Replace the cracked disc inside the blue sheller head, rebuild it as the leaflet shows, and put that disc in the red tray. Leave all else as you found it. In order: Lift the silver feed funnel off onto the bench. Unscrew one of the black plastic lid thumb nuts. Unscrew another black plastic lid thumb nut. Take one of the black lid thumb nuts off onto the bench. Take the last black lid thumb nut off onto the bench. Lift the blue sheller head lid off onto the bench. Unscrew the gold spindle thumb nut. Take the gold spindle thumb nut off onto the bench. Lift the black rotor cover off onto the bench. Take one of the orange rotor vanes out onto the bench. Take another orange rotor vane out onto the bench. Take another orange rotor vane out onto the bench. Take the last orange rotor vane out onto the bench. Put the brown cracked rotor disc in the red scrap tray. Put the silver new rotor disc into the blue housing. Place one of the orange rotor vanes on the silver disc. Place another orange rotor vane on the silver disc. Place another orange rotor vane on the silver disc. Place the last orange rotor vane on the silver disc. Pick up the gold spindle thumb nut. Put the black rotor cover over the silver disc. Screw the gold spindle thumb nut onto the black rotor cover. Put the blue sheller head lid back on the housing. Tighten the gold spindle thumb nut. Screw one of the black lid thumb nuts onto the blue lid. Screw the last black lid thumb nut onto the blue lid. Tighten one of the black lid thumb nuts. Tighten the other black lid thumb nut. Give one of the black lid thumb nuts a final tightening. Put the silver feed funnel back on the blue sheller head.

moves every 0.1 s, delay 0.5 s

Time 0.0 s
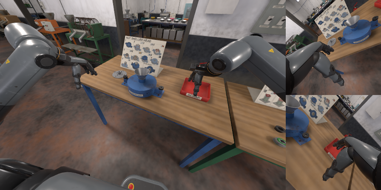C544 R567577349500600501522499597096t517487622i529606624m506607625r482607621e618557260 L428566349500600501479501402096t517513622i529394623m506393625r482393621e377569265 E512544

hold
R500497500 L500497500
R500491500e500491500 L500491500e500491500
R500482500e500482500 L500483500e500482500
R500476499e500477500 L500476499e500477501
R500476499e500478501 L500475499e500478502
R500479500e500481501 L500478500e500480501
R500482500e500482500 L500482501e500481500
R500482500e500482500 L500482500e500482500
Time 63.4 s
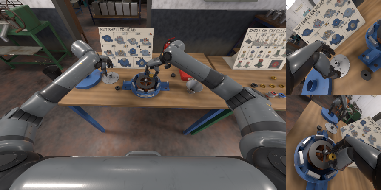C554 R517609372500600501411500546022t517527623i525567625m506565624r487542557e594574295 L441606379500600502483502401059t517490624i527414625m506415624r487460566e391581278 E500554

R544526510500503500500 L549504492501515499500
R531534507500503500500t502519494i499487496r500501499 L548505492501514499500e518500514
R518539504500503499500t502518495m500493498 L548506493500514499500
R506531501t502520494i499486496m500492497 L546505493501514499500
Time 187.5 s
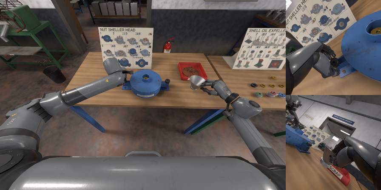C554 R592611346460564565466424555000t517538623i524553624m506550624r487542557e608596217 L464621370499600500505500400045t517484623i526423624m506423625r487460567e397581286 E500554

Lt501487496i500506498m500506496r500500498
Lt502476492i499511496m500511494r500500497
Lt503473491i499514496m500513494
L500500499500508500500t503473491i499516496m500515495r500500497e494493498
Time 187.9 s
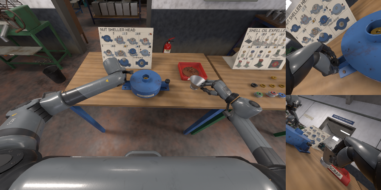C554 R592612346460564565466424555000t517538623i524553624m506550624r487542557e607596217 L464620370499600500505500400029t517476624i526430625m506431625r487460567e397580286 E500554

L500500499500523500500r500500497
L500500499500533500500
L500500499499537499500r500500497
L500500499499538499500
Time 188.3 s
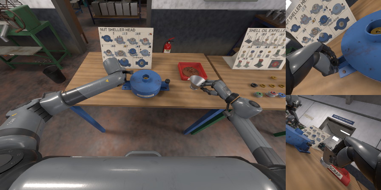C554 R592612346460564565466424555000t517538623i524553624m506550624r487542557e607596217 L464621370499600500505500400027t517474623i526430625m506432624r487460564e397580286 E500554

L500500498499537500500
L500500498500529500500r500499498
L500500498500514499500
hold
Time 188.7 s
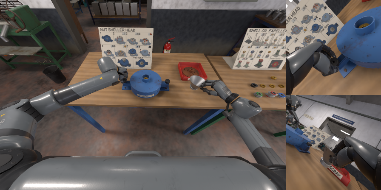C554 R592612346460564565466424555000t517538623i524553624m506550624r487542557e607596217 L464621371498600500469500405026t517474623i526430625m506432625r487460561e393576284 E500554

Rt502524489m500488493r500501499 Lr500499498
hold
L500499498t502486496i499508498m500508497r500499500
Lt500499500i500500501m500501500r500501501
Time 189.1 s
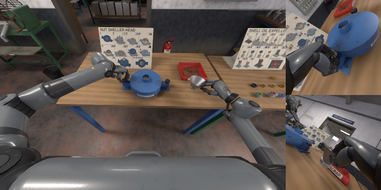C554 R592612346460564565466424555000t517538623i524553624m506550624r487542557e607596217 L464621371499600501430500429026t517474623i526430625m506432625r487459559e390570284 E500554

Lt500501500i500499500m500499500
Lt500502500i500499500m500499500
L500501498499490500500i500499499m500499499
L500501499499471501500t500503500i500498500m500498500
L500501499500458501500t500508500i501493499m500492499r500501503
L501500500501452500500i501493499m500492499r500501506
L501499501501451500500i500497500m500495500
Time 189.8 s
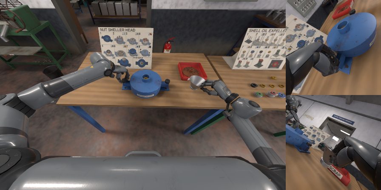C554 R592612346460564565466424555000t517538623i524553624m506551624r486543556e607596217 L464621371499600501429500430030t516475623i526428626m506430625r487459558e390569284 E500554

L501499501501451501500i500501500m500499500r500500505
L500499500502459501500m500501500r500500504
L500499500502478501500e514505509
hold
